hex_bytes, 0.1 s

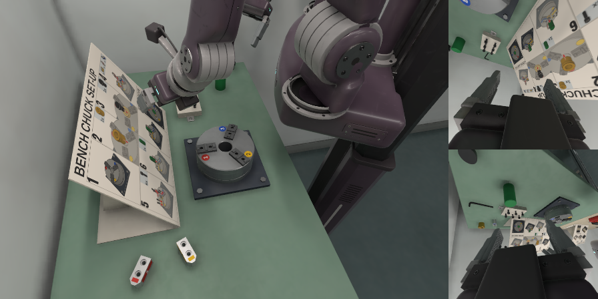R 73 438 841, -42 73 -53, 77 -2 -63, 94. L -116 376 453, -45 75 50, -78 -6 -62, 94. Base. Camera 624, 3 77 63, 100 -4 0

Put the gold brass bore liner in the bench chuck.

7FD8068008008008000008058017FB8008008000007D8805883
